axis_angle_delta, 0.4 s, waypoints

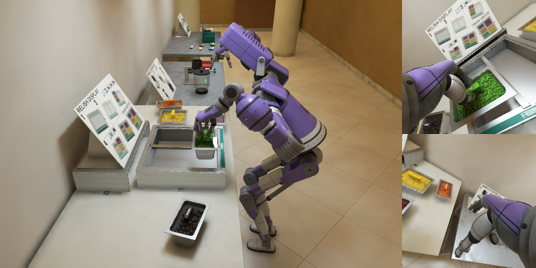R 379 -303 279, 0 0 -100, 100 0 0, 96, tips 15 -12 123, 24 105 124, 6 106 125, -10 40 66. L 293 438 209, 2 1 -100, -98 -21 -2, 11, tips 16 -34 124, 24 -60 125, 6 -59 125, -10 -43 56. Base. Camera 31 1476 817, 23 -84 -49, -97 -26 0

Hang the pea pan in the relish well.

right position: -0.1 0.1 0.0; thumb: 0.0 0.0 0.0; index: -0.1 0.0 0.0; middle: 0.0 0.0 0.0; ring: 0.0 0.0 0.0
left position: 0.0 0.1 0.1; gripper: 0.0; thumb: 0.1 -1.9 -0.7; index: -0.2 0.9 -0.3; middle: 0.0 1.0 -0.5; ring: 0.0 0.1 0.0
base: 0.0 -2.0 0.5
